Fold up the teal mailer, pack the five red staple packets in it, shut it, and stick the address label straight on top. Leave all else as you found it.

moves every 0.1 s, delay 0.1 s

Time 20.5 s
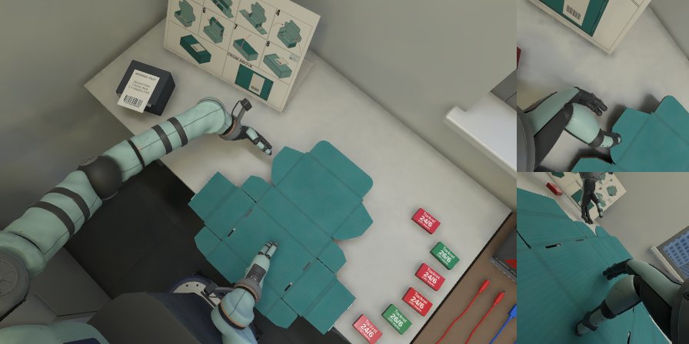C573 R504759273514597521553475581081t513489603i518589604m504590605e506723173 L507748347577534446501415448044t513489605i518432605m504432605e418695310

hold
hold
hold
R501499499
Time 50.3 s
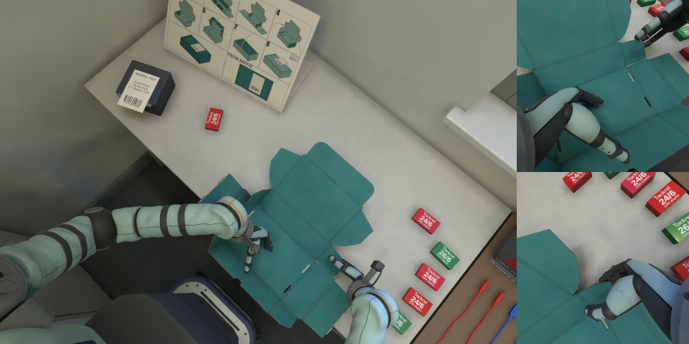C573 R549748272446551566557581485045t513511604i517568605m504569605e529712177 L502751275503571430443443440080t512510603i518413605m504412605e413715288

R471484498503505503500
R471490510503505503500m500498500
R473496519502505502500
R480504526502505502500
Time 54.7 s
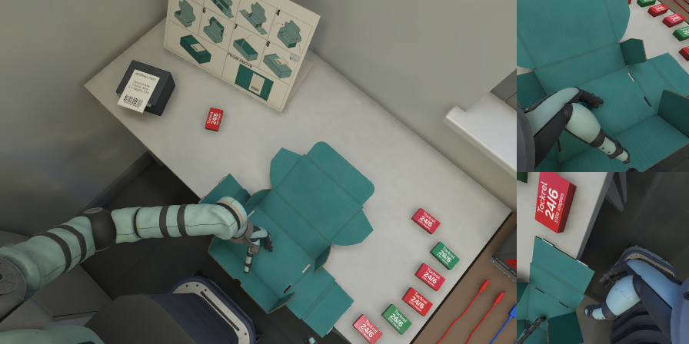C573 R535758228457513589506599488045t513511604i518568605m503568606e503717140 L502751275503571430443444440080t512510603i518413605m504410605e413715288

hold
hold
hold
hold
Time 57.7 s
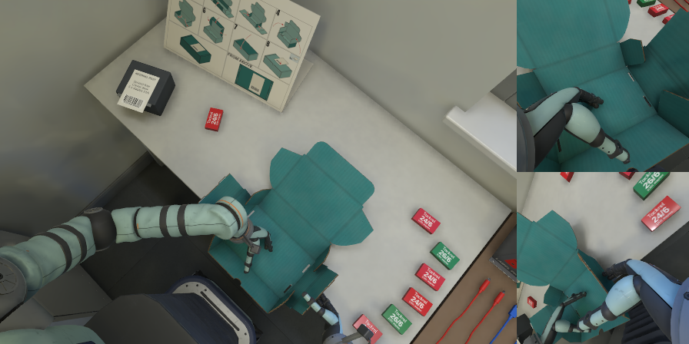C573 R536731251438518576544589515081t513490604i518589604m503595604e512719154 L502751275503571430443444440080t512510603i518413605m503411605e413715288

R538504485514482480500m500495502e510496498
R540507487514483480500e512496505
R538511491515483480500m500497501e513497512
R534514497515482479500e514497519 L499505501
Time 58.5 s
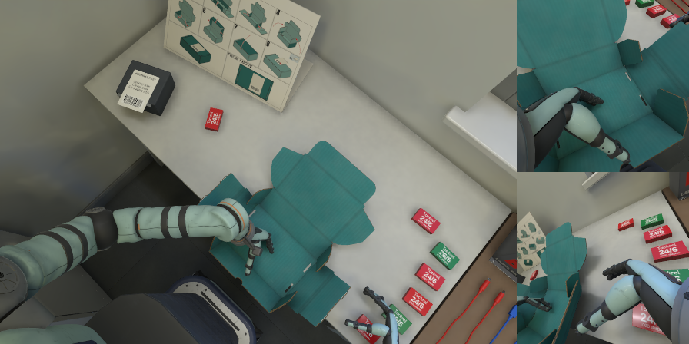C573 R562743248419534548558534574081t513490603i518589604m503590605e523716169 L503749273504572431444444439080t512510603i518413605m500395601e413715287

R499519516512485482500 L495502483507494496500m499493497
R491516515510488485500 L493503480509492495500m499497499
R485516515505493491500 L491503479510491494500m500503502
R485516514 L490504481510491493500m502511505
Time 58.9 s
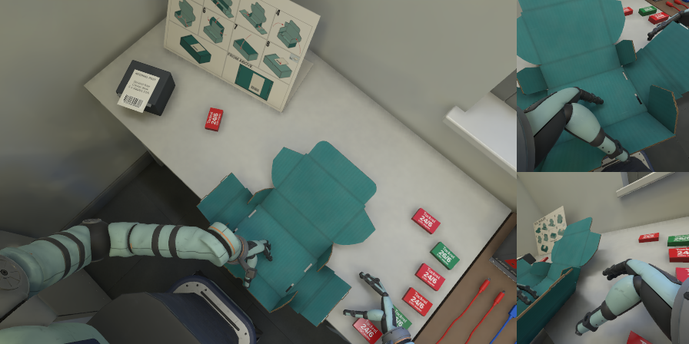C573 R559752255419545539548511587081t513490603i518589604m503590605e524715179 L501751265517580443448458426080t512510603i518413605m499389599e407720279

R490509509 L490507484510491493500m504516506
R496502503 L491509486510491493500m504516505
L495506491507495496500m502512503
Lm500508501
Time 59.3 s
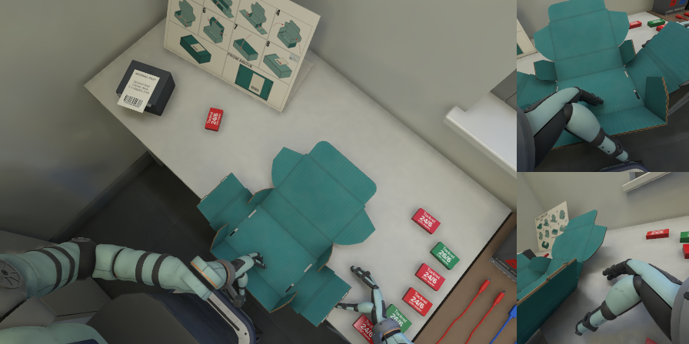C573 R557755257420545539548511587081t513490603i518589604m503590605e523715181 L498754260530585457454474415080t513510603i518413605m504407605e401723271

L499500499m500506501
R499499500 L499499500499500500500
hold
hold
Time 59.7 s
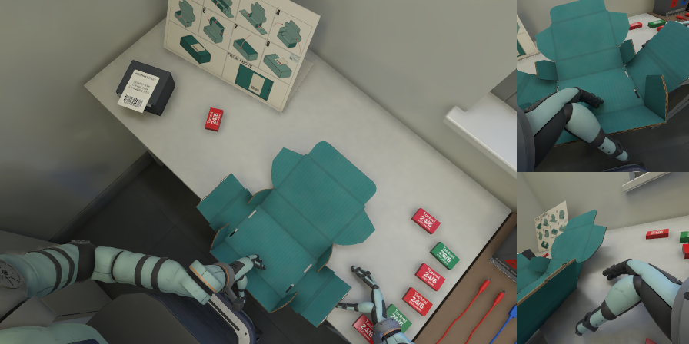C573 R557755257420545539548511587081t513490603i518589604m503590605e523715181 L498754260530585457454473415080t512510603i518413605m504411605e401723271

R498498499 Lm499501500
R497498498 L498499500
hold
hold
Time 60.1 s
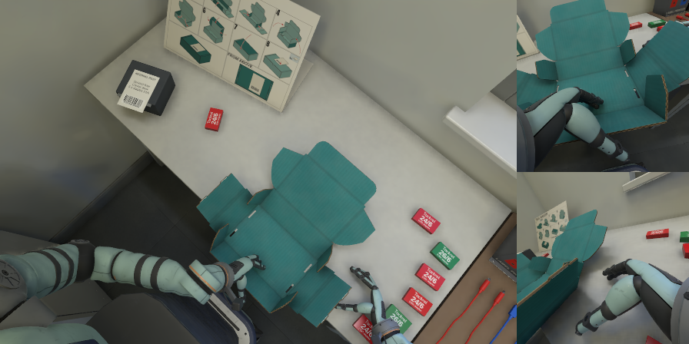C573 R556754257420545539548511587081t513490603i518589604m503590605e522716181 L498754260530585457454473415080t512510603i518413605m503412605e401723271

R499498500 Lm500499500
hold
Lm500498500
hold
hold
Lm499498499
Lm499497499
hold
hold
Lm500498500
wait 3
R491500510502495499500 L504500503501499499500
R483501520503490498500 L508500505
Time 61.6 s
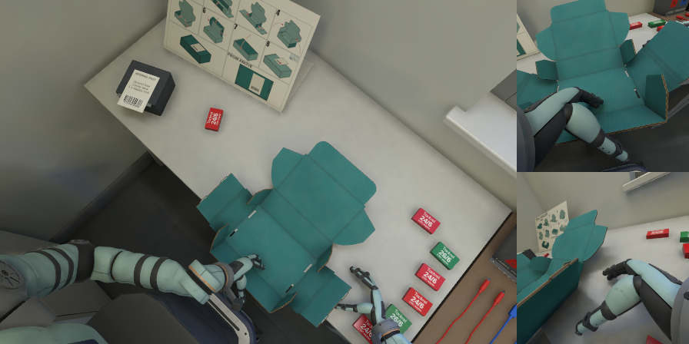C573 R556755257419545538547511587081t513490603i518589604m503590605e523715182 L498754260530585457454474415080t512510603i518413605m503410605e401723271

R481501524503489497500 L506500504
R481501524503489497500 L501500501500500500500
R481501524503488497500 L499500500
R482500522503489497500 L499499500
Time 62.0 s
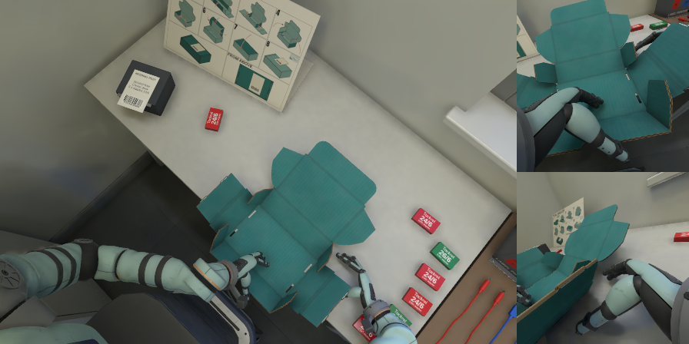C573 R548756268415547526532505595081t513490603i518589604m503590605e525711193 L501754262531585458454475415080t512510603i518413605m504410605e403723271

R487498512505492496500 L502499503499501501500
R493494501507494495500 L504499506498501501500
R495493495506495495500 L505498507497501501500
R494493494505496495500 L506498507496502501500m500498500
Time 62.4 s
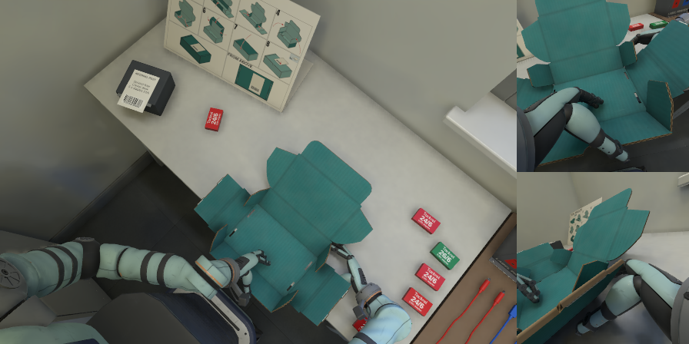C573 R543755271416550520520495598081t513490603i518589604m503590605e525711196 L502754264530585456454473415080t512510603i518413605m503411605e405723273

R493493494504497497500 L506499508497502501500m500497500
R492494493502497499500 L506499509497501501500
R492495493499497500500 L506499509497501501500
R492496494498498501500 L506499509497502501500t500494502m499495500
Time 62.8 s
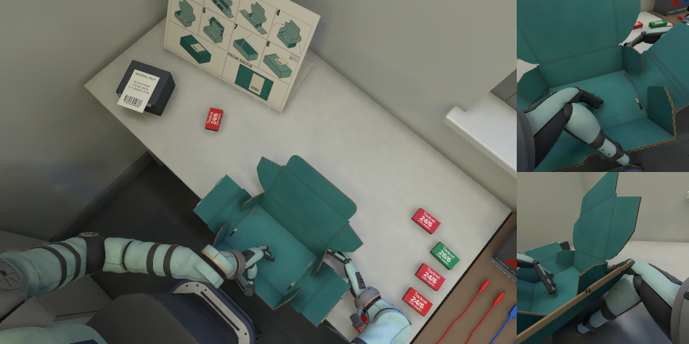C573 R541753268417553519516490598081t513490603i518590604m503590605e522713192 L505753266528583452452468418080t513515601i518413605m504413606e408721276

R492496493496498502500e500503490 L506500510497502501500t500492503e507495512
R491496493495497502500e503501489 L505501510497502501500t500491503m499494499
Ri500496501 L503503508495503502500t499489504m499491499
R497499499499499501500i501495502 L501506506493503503500t498487504
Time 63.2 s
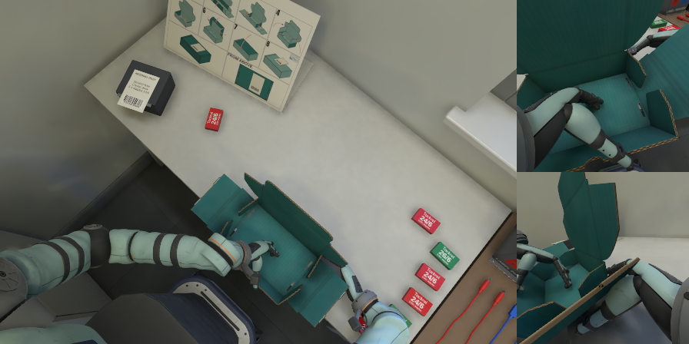C573 R538751266415552514513495599081t513490603i517592603m503590605e522714189 L507753270524581447450463421080t515517601i518413605m503417606e411719280

R498500500i501494502 L500506504495502502500t497487504m500486498
L499506502t495486504m499484498
Ri502493503 Lt494486504m499482497
Rm501499500 Lt493485504m498480497
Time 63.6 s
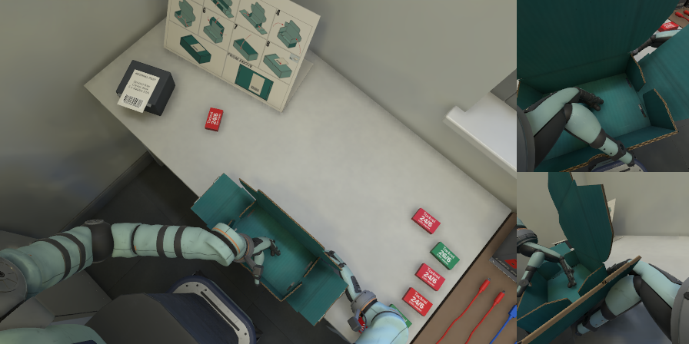C573 R538751265415551513513496599081t513489603i517592603m503590605e522714189 L507753271522578442449458425080t517515602i518413605m504419606e411718281

Ri502493503 Lt493485504m498479496
R498499500498500501500i502492503m501498500 Lt493484504m498478496
R495496503491504506500i502492503 Lt493484504m498477495
R492492505482509512500m500499500 Lt492484504m497476495
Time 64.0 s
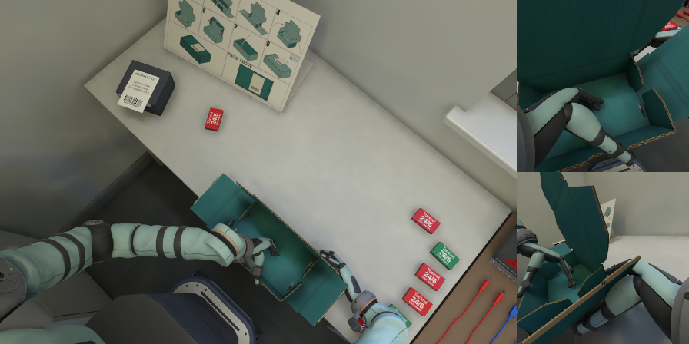C573 R537751265414550513515499599081t513489603i517590604m504590605e522714188 L507752270522578442449458425080t515513602i518413605m504417606e411718281

R493489506476512517500 Lt492483504m497474494
R495487506473513520500i502494502m500499501 Lm497473493
R495487507474516521500 Lt493483503m498472492
R495488507476520519500 Lm498472492
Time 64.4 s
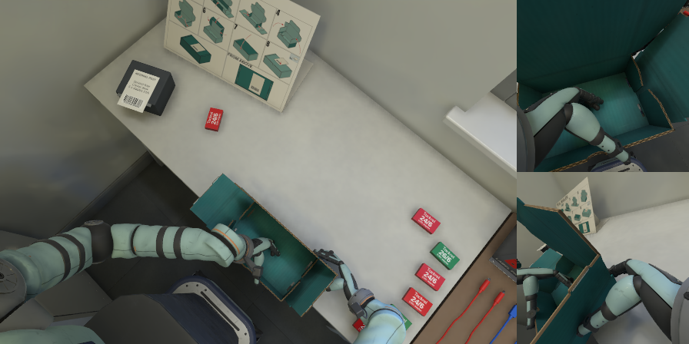C573 R535746267407532516528538588081t507489603i519587605m504592605e524714184 L507752270522578442449458424080t513511603i518413605m503416606e411718281

R493490507481522513500t510500501i500497501m500495501 Lm498471491
R489491508487523505500t517498503m499493502e482512482 Lt496490502m498469491
R485494508491523496500t526498505i499500500m497493502 Lt497492502m498468491
R482497508495522489500t532498506i499501499m497492501 Lt500491502m498468490
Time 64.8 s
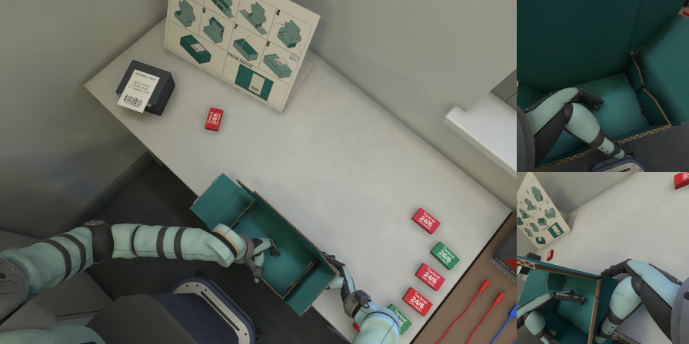C573 R534743270411525538545560565081t497490601i519586606m505594605e517719177 L507752270522579442450459424079t508506604i518413605m503414605e411719281

R486503504501517484500t521500501m498490501 Lt501493502m498470490
R488507502506512481500t516502501i499501500m498489502e467511483 Lt501495501
R490510501509504478500i498502499m499489502e478507480 Lt501496501
R492511499510498478500t505503500i498502499 Lt501496501m497470489
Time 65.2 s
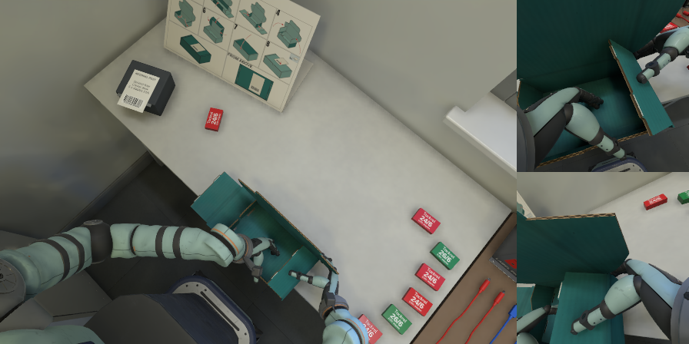C573 R530745271431544558572542555081t524488603i519588605m503592605e506723168 L507752270522579442449459425080t510507604i518413605m504414605e411718281

R495508499506498486500t497502501i498500500m500490502 Lt501496501
Lt501497501m497469489
Rt495499500i498495502m500490501 Lt502498501m496469489
Rt495499500i499492503m500490501 Lt502498500m496468488
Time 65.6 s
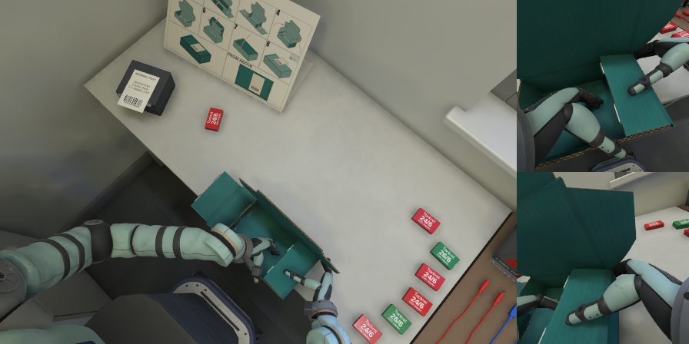C573 R529747271438551560577524559081t528491603i518595602m503591605e503724166 L507752270522579442449459425080t511507604i518413605m504414605e411719281

Rt492499500i499491503 Lt502498500
Rt485499500i499491503
R497501500500499500500t487499500i499491503 Lt502500500
Rt486500500m501490502 Lm494472489
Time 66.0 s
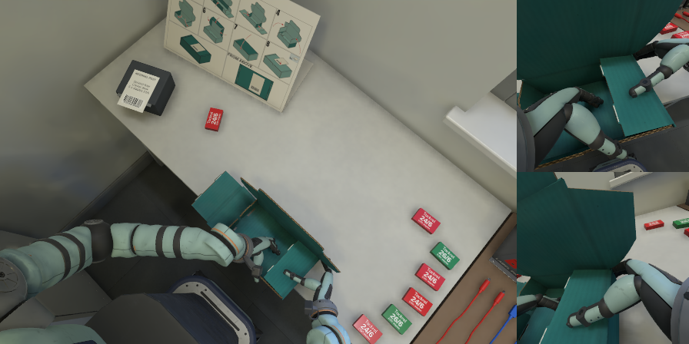C573 R529747271438550560577525559081t523489603i517591603m502590605e503724166 L507752271522579443449460424080t512507604i518413605m505409604e411719281

Rt486501499i500492503 Lt502501500m494474490
Rt486501499i500491503m502491501 Lm493477491
Rt487502499i500490503m502491501 Lt501500500m493480493
R496500500t490504500i501490503 Lm492483494
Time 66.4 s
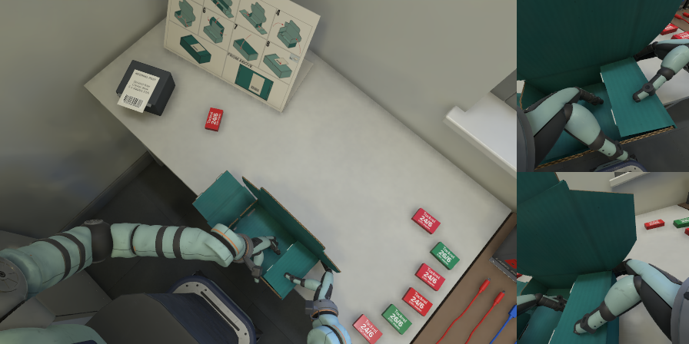C573 R529747271437550560577525559081t513489602i516591603m503588606e503724166 L507752271523579443449460424080t513510603i518413605m505402602e411719281

Rt492505501 Lt501498500m492486496
Rt493506501m501493501 Lm492487496
Rt494506501i501492502m501494501 Lt501497500m491489497
Rt495505500i502491502m501494500 Lt501497501m491490498
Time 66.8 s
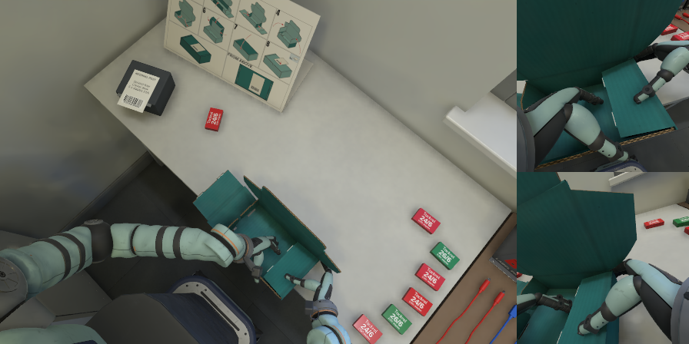C573 R529748271437550560577526559081t510491603i517589604m503588606e503724166 L507752271523579444449461424080t513509603i518413605m505403603e411719281

Rt497505500i502490502 Lt501497501m491491499
Rt497504500i502488503m501495500 Lt501496501m491492499
Ri501487504 Lt501495501m492493499
Rt497502500i501486504 Lt501496501m492494499
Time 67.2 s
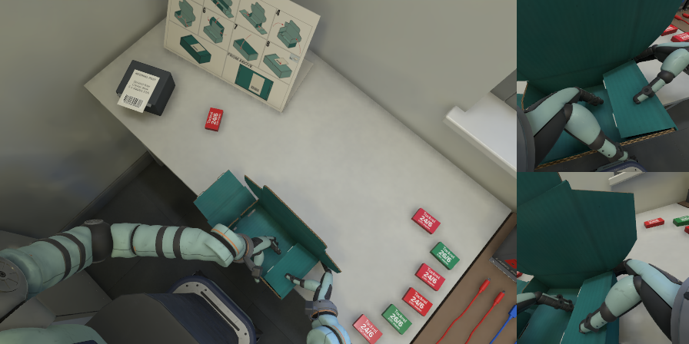C573 R529748271437550560577526559081t510493603i517585605m504588605e503724166 L507752271523580444449461424080t513509603i518413605m504404604e411719281

Rt497502500i501488503m500497501 Lm492495499
Rt498502500 Lt502498500m493496499
Rt498502499i502490501m500501500 Lt503497500m493497499
Rt498501499i502492501m500502500 Lm493499500
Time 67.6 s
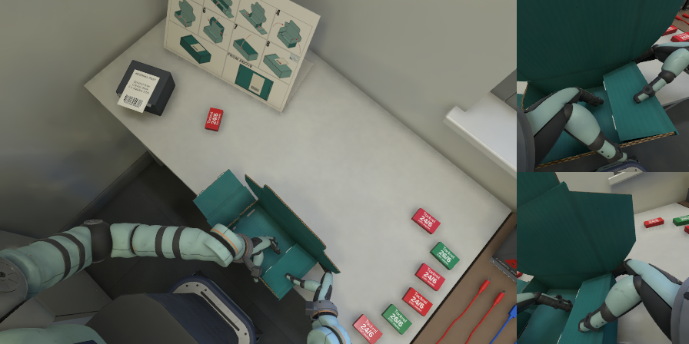C573 R529748270437550560577526559078t511493603i517583606m504585606e503724166 L507752271523580444448461424080t511509602i518413605m503404604e411719281

Rt498502500m500502500 Lt504497501m493500501
Rt497502500m499503499 Lt504498501m493501501
Rm499503499 Lm494502501
Rt498502500i502493501 Lt504497501m494503501
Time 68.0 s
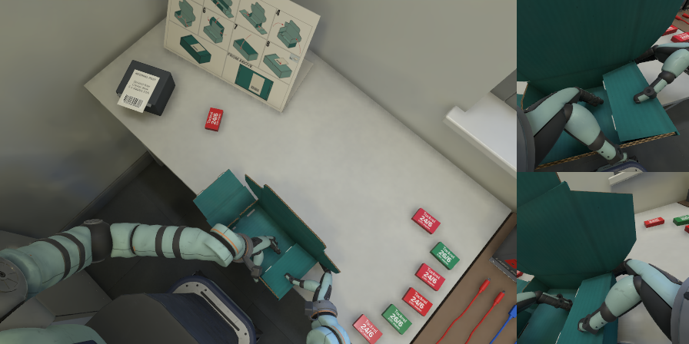C573 R529748270437550560576526559079t512493603i517581606m503589605e503724166 L507752271523580444448461424080t512510602i518413605m503405604e411719282

Ri502492502 Lm494504501
Rt499502500 Lt505496501m494505502
Lm494506502
Lm494507503
Ri501492501 Lm494508503
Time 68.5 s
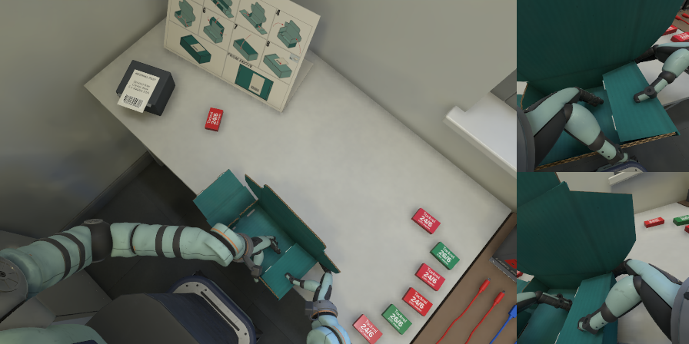C573 R529748271437550560576526559079t513494603i518582606m503589605e503724166 L507752271523580444448461424080t513510602i518413605m503405604e411719282

Lm495509503
Lm495510503
Lm495511503
Lm495512503
Lt504496501
Lm495512503
hold
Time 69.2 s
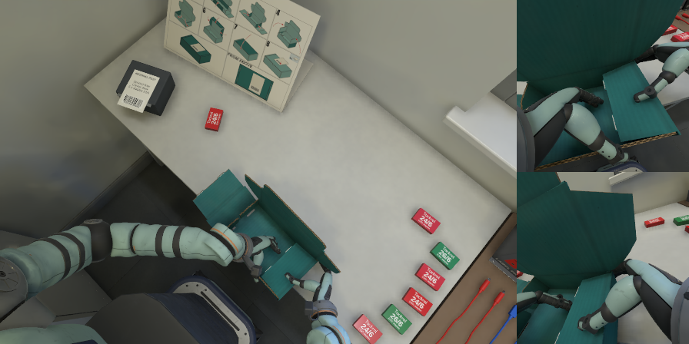C573 R529748271437550560576526559079t513494603i518581606m503589605e503724166 L507752271523579444448461424080t513510602i518413605m503410605e411719282

hold
hold
Lm496504501
Ri500493501 Lm496502501
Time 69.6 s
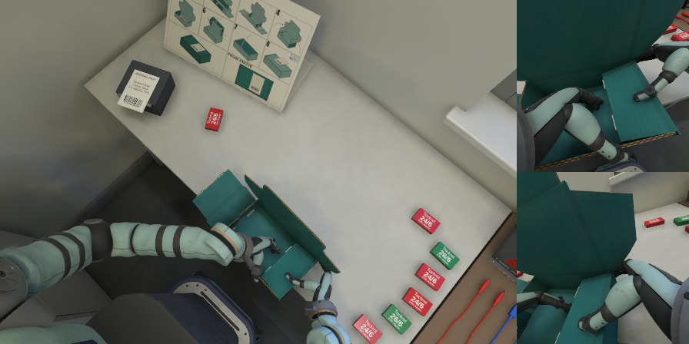C573 R529748271437550560576526559079t513494603i518581606m503589605e503724166 L507753271523579443448460424080t513510602i518413605m502416606e411719282

Lm497500501
Lt503496501m497497500
Lm497495500
Rt499501500 Lm497494500
Lm498492500
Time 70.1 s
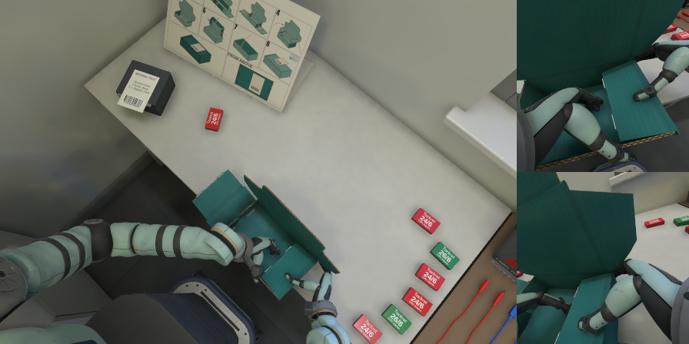C573 R529748271437550560577526559078t513494603i518581606m503589605e503724166 L507753271522579443448460425080t513510602i518413605m502418606e411719282

Lm498491500
Lm498490499
Lm498488499
Lt502496500m498487498
Lm498486498
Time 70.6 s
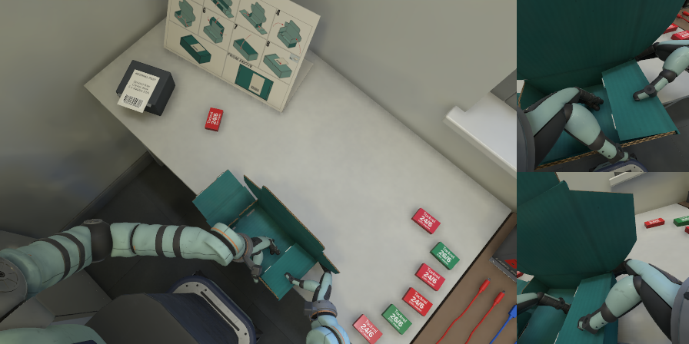C573 R529748271437550560577526559078t513494603i518581606m503589605e503724166 L507753271522579443449459424080t513508602i518413605m503417606e411719282

Lm498485498
Lt502498501m499484498
Lm499482498
Lm499481497
Lm499480496
Lm499479496
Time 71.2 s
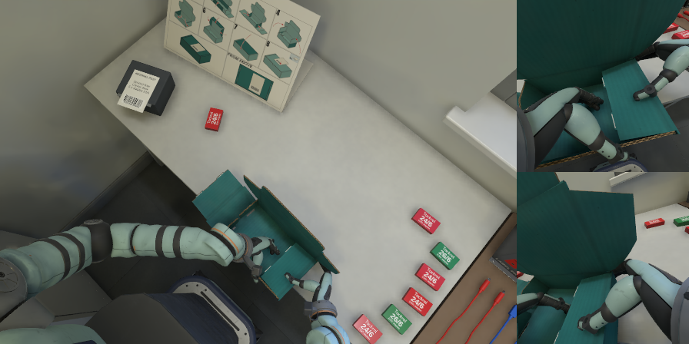C573 R529748270437550560577526559078t513494603i518581606m503589605e503724166 L507753271522579443449459424080t513509603i518413605m503416606e411719281

Lm499478495
R500498500498506496500e495501497 Lm498477495
R503498497494516491500e485502494 Lm498476494
R504496494491522489500e476504496 Lm498475494
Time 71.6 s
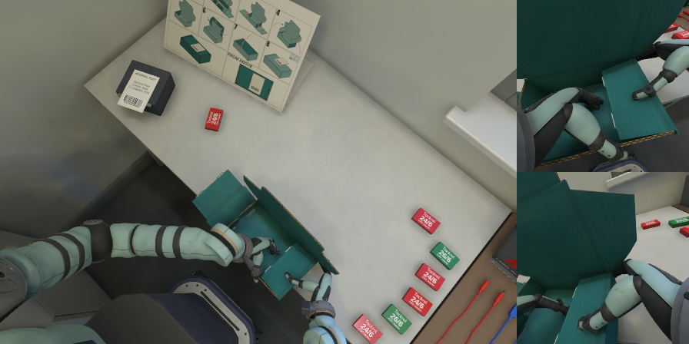C573 R529748270447555564584524549078t514494603i518580606m503589605e500724165 L507753271522579443449459424080t513508603i518413605m505415606e411719281

R502494490491523489500e470504499
R497493487493519487500t499502501i499490502m500498500e471503495 Lm496475493
R491492485495512483500e478501487 Lt502499500m496475493
R486490487501503478500t498505502m500496500e493498475 Lm495475492
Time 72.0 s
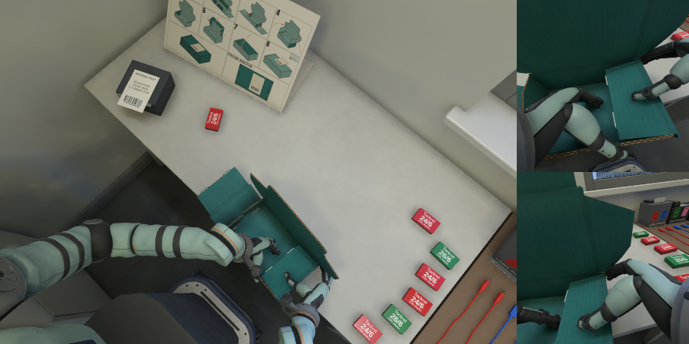C573 R529746265476570567597510523079t515495604i518585605m503588605e490725162 L507753271522579442449459424080t513507603i518413605m506411605e411719281

R483488491508493473500i499485503e503495467 Lm494476492
R484489499509482474500t496504502i500488502m500496500e521492469
R488494505505474480500i500504499m500497500e547487477 Lm493479493
R492498509498469487500t498500500i501509498m500495501e574478488
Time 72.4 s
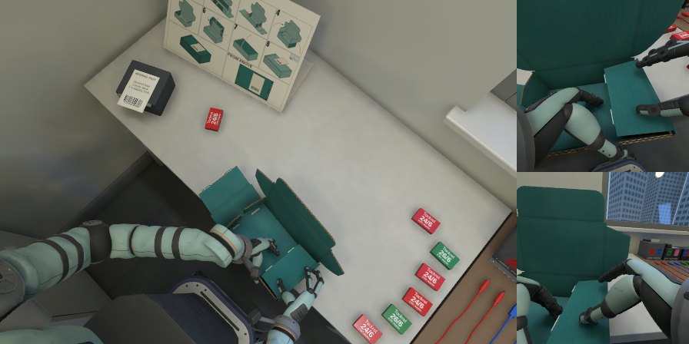C573 R522741264486569571586474543064t514501606i517571608m503584605e500722150 L507752270523579443448460424080t514507603i518413605m506408605e411719281

R495501511491467492500t499498498i501511497m500496500e591467504 Lm492481493
R497503513484468496500i501505497m500495500e597454522
R499505514479470498500t498498499 Lt501500500m491486495
R503503512475473501500t498499499i500499498m500499500 Lm491490497
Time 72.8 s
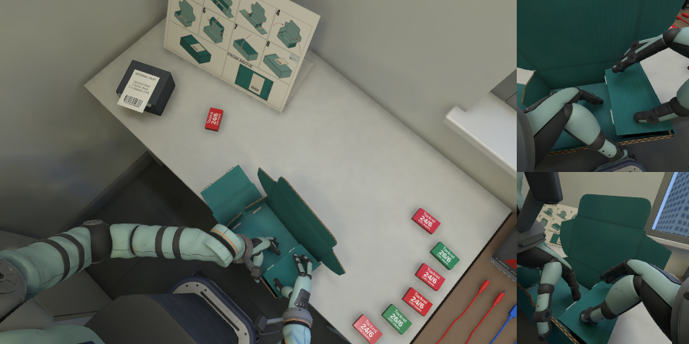C573 R519742268463582543554481582064t515502605i518577606m503578605e537704159 L507752271523579443448461424080t514507603i518413605m506398602e411719281

R508498508470478506500t498508500i500503500m500496500 Lt500499500m491495499
R511494506469481504500t498519499i499495502m500492500 Lt500499500m490497500
R510492506473479497500t499520498i499492501m500491499 Lm490500500
R507493505480475489500t500513499i500491500m500494500 Lm490502501
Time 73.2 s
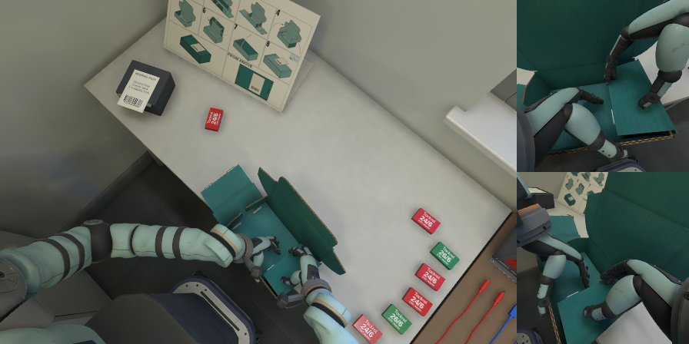C573 R521742269456589493526520595044t513516604i517574607m504572605e557678183 L507752271523580444448461424080t514507603i518413605m505399603e411719281

R504495503489473482500t499487500i501502498m500504500 Lm490503501
R503497501497471478500m499507501 Lm490505502
R503498500503470478500i500505499m499508501 Lm490507503
R503500499508471481500m499506501 Lt500499500m490509503
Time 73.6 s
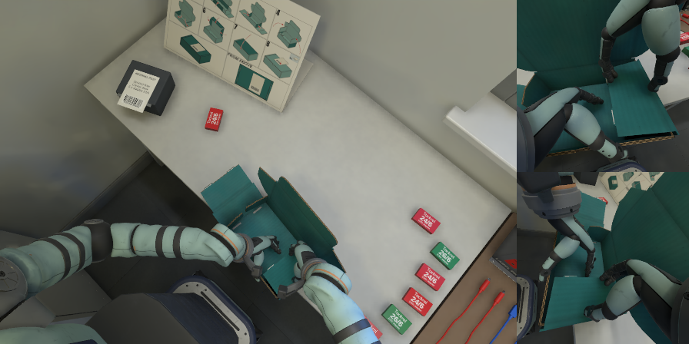C573 R524741269492597475491524597057t512506605i518575605m503575605e557671193 L508752271523580444448461424080t514507603i518413605m505401603e411719281

R504502497514471485500t500497500m500504500 Lm490510503
R504504496519472489500 Lm490512503
R504505496523474491500 Lm490513504
R503506497523479495500m500499500 Lm491515504
